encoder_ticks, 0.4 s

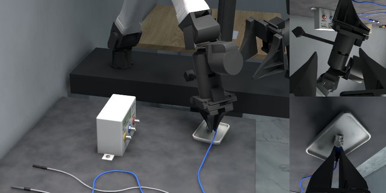R joints 46 27 107 27 87 21, 317 6 24, 19 27 -94, -45 88 16, 8. L joints 46 -43 163 -9 83 4, 248 73 158, 56 -75 -35, 77 63 -10, 75. Camera 1275 49 564, -88 -20 -44, -23 97 1
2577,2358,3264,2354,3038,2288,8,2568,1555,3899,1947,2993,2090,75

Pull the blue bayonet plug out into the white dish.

2577,2358,3264,2354,3038,2288,21,2568,1555,3899,1947,2993,2090,75
